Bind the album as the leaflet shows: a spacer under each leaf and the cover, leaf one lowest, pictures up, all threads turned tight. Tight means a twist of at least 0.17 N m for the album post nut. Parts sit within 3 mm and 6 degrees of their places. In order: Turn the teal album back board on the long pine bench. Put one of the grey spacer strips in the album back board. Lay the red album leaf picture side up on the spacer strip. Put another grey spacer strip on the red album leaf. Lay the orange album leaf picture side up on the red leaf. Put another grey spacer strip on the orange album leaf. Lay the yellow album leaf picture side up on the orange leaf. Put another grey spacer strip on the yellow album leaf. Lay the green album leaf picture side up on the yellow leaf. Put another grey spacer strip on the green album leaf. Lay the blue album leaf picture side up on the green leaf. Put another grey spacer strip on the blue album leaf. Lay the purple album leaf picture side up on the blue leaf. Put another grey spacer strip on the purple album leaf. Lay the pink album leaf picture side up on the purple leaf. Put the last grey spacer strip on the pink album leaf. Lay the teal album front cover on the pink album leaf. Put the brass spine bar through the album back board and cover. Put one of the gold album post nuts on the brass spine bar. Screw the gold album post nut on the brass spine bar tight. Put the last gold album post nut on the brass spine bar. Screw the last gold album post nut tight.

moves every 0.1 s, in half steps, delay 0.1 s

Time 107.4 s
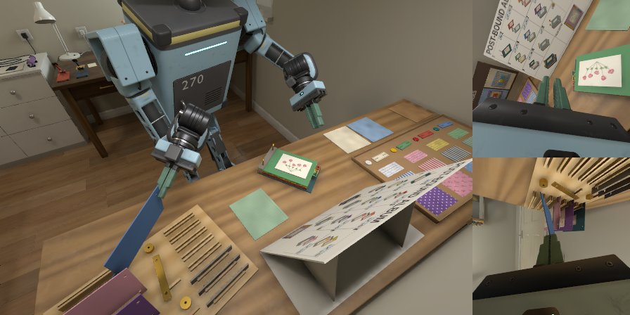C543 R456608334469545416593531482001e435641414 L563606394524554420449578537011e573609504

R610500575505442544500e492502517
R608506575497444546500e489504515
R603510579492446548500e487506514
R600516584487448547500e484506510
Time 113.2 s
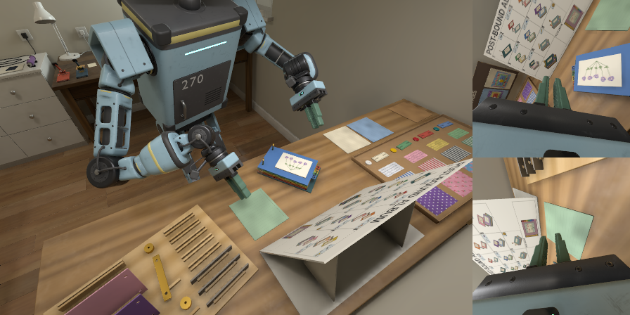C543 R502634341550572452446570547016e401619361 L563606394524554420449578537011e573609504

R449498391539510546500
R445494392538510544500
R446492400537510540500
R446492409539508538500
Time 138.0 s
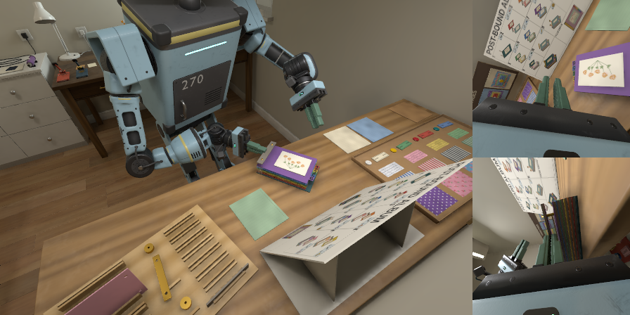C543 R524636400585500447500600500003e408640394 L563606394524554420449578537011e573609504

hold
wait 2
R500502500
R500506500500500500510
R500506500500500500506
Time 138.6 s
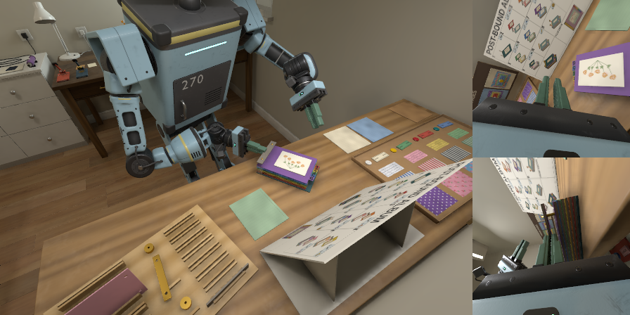C543 R524636400585500447500600500004e408641394 L563606394524554420449578537011e573609504

R496502501
R472500513
R446496522501502498500
R429480496506516482500
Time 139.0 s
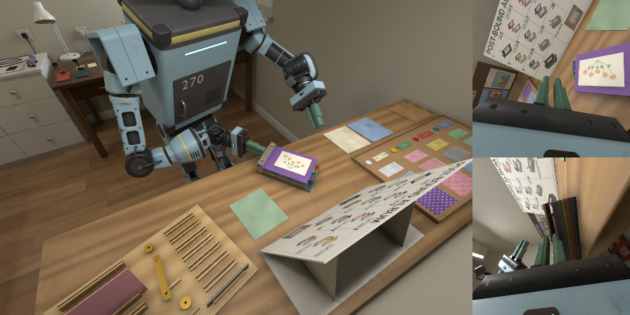C543 R520637402585500447500600500008e403641396 L563606394524554420449577537011e573609504

R423462456512530466500e455498511
R424454422517536461500e465494501
R429454401518540458508e474492496
R431458392518542456500e482494494
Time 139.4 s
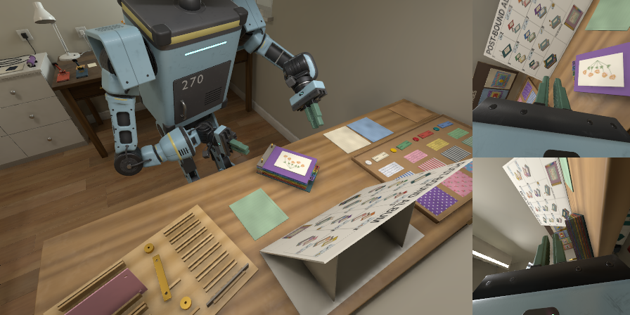C543 R503629390570487429525597507008e394639397 L563606394524554419449578537011e573609504

R432460389520542456500e490496494
R432466387520542456500
R434470387522542455500
R434476387521544453500
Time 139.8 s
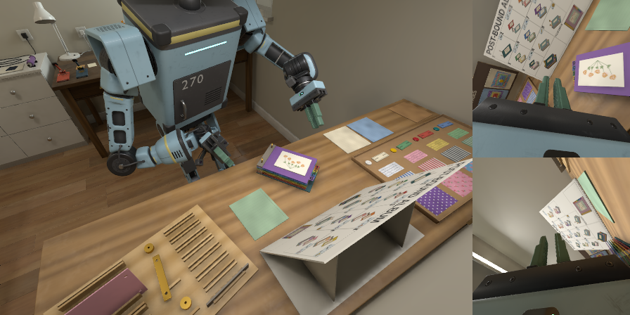C543 R488621366538481410557582507016e393639396 L563606394524554419449578537011e573609504

R433480385521546451500e528504495
R435488384518548450500e539504490
R438494386516552448500e551506491
R438500388516554448500e563504490
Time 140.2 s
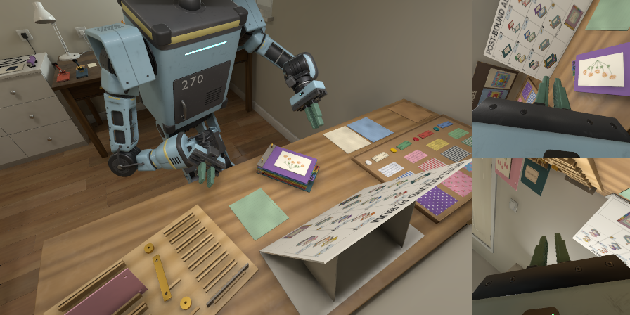C543 R473617341499487401583555492016e400640394 L563606394524554420449578537011e573609504

R441504389516554448500e573500485
R445508390514556449500e588498488
R450512395514556451500e605494492
R452516401514556451500e608480478
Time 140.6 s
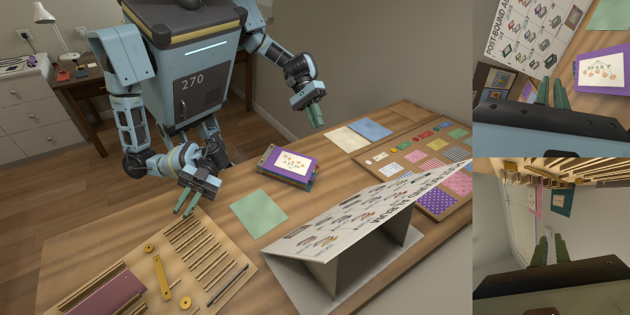C543 R460618317456505410588523459016e418639391 L563606394524554420449578537011e573609504

R451520407514554451500e608468472
R455522423514544459500e587464469
R462524442512532468500
R479514468505518480500
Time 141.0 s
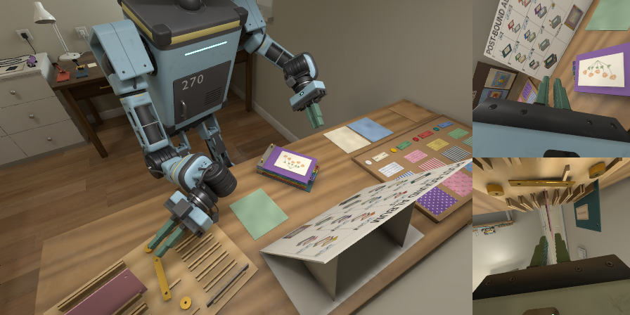C543 R450623299433531433571502430016e436632385 L563606394524554420449578537011e573609504

R496504491502506493500
hold
R500500500
hold
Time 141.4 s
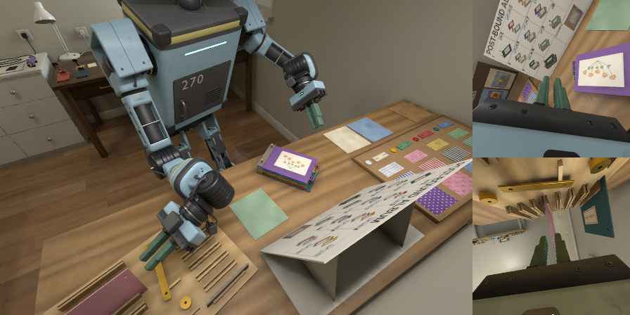C543 R448624296431536437567500426016e437631384 L563606394524554420449578537011e573609504

hold
R500500498
hold
R500500498
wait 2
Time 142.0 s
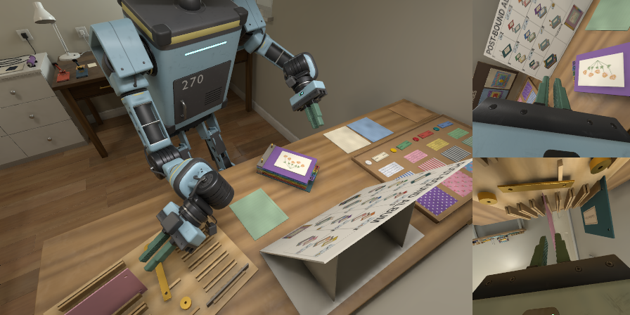C543 R448624296431536437567500426016e437631383 L563606394524554420449578537011e573609504

hold
R487506489
R476510479
R471514474
R473514476
